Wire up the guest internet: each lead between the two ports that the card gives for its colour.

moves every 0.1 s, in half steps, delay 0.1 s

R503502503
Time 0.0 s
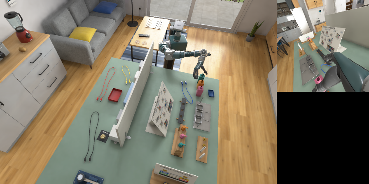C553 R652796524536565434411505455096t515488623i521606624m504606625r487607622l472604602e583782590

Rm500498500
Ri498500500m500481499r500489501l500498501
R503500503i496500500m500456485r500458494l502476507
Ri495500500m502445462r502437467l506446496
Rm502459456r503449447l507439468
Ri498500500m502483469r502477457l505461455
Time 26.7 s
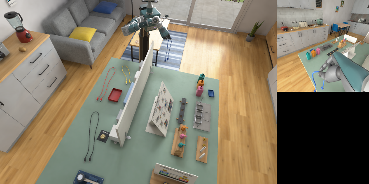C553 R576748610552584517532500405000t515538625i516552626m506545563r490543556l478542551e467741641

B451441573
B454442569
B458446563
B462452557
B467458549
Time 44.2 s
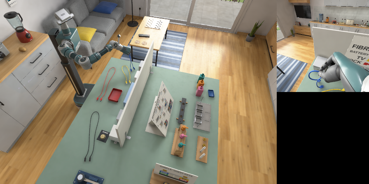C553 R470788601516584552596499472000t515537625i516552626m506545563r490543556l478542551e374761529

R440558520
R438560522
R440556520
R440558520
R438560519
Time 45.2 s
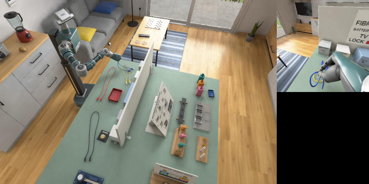C553 R441817610516584552596500471000t515537625i516552626m506545563r490543556l478542551e365776521

R448554518
R447554516
R448554518
R448556518
R448556518e489532500
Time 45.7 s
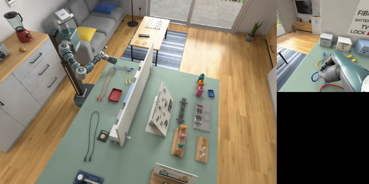C553 R428831614516584552596500471000t515537625i516552626m506545563r490543556l478542551e362785520

R447554516
R450552516
R457552515
R463548513
R473544509
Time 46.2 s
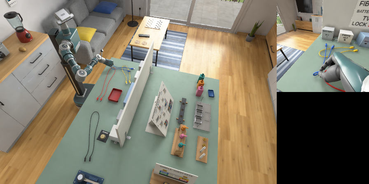C553 R417843617516584552596500471000t515537625i517552626m506545563r490543556l478542551e359792521

R480540508
R488534505e494516503
R490528504e497508503
R493520504e496508501
R494514503e496506501
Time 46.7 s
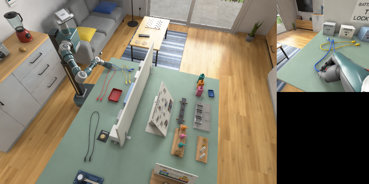C553 R412854618515584552596500471000t515537625i516552626m506545563r490543556l478542551e357798522

hold
hold
hold
Rt501517494i503483493m500500501r499500501l500500501
Rt501507497i501495498m500499505r500498503l501499503
Rt500495499i499509499m500498508r500498505l501498507
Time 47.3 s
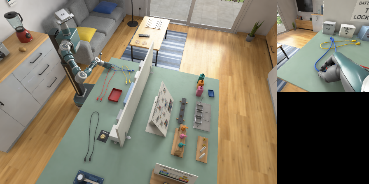C553 R412854618516584552596500471000t516537625i518552626m506545564r490543556l478542551e357799522

Rt499490500i497514500m500500506r500498508l500498504
Rt499489500i498515499m500500506
Rt498488501i498510500m500499503r500500504l500500502
Rt498491500i499507500m500500502r500500502
Rt497493500i499504500m500500501
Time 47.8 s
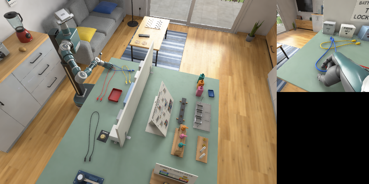C553 R412854618516584552596500471011t516529624i515566625m506543573r490540565l478539557e357799522

R497498503l500500502
R499490501t499505500i500498500l501500501
R499476501t500513498i501490498m500500497r500500497l501500499
R499458501t502520495i503484496l501500497
R497444503m500500497r500500497
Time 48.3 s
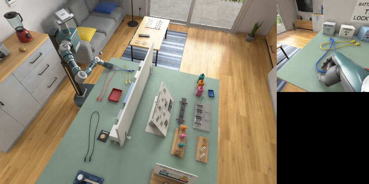C553 R412850618515584552596500471000t516537622i516559623m507543571r490540564l479540557e358797522

R500434503t499493502i499507502m500500503r500500502l500500502
R500432503t499486505i498511504m500500502r500500502l500500502e512460492
R498438504t499487504m500500502r500500502
R498450504i499503501m500500501r500500501l500500501
R499466501
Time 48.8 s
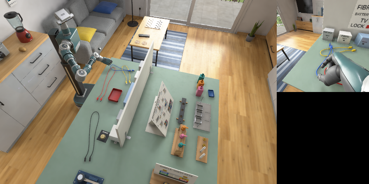C553 R412836618515584552596500471010t515529625i516566625m507543573r490540565l479539559e360790520

R499480501
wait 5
R499500501
hold
hold
hold
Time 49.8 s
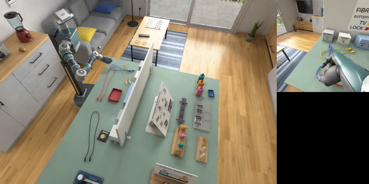C553 R412833618515584552596500471011t515528625i515566625m507543574r490540566l479539559e360788520

R504496507499496496500
R511490515497490491500
R517480525496482484500
R523472533494476476500
R529464544493468466500e517488509
R532458552490462460500e521484511
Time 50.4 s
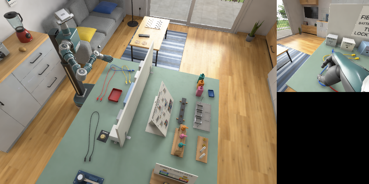C553 R416829622518584552598489482011t515528625i515566625m507543574r490540566l479539559e362787521

R532450558486456453500e522486515
R530444565481450444500e525484518
R526442572476444435500e528480518
R517440577472438428500e529478522
R507444578465436421500e530476524
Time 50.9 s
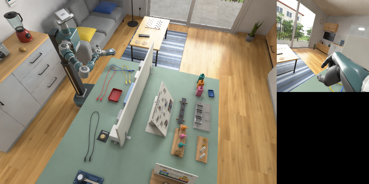C553 R425815639536579550578445531011t515528625i515566625m507543574r490540566l479539559e371782527

R498450578458432413500
R488462579453430408500
R482474574449428403500
R476492566444426399500
R477508551439424396500
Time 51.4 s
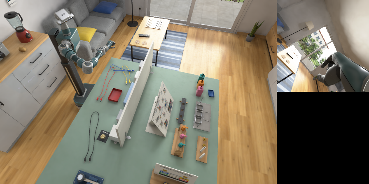C553 R425805658561559552490440580012t515528625i515566625m507543574r490540566l479539559e380773536

R480526537435422394500
R489540524430420395500
R500550506426420400500e525460542
R516554485424422404500
R534556466419424409500e521458546
